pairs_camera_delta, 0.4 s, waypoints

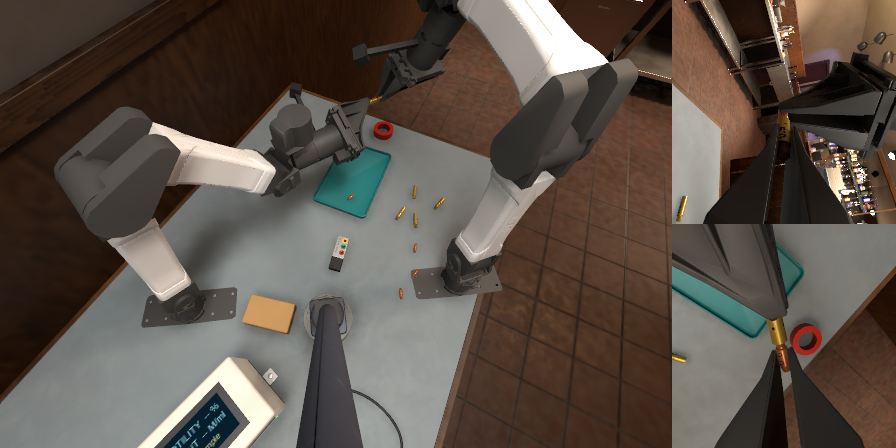R 98 -271 584, -22 21 95, -45 -89 9, 8. L 58 -253 582, 86 -45 23, 20 -12 -97, 9. Camera 626, 0 -47 -88

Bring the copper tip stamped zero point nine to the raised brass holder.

R: position x=+0 y=+0 z=+1 rotation rx=-0.1 ry=+0.0 rz=+0.0 grip=+36 | L: position x=+1 y=+1 z=-1 grip=-9
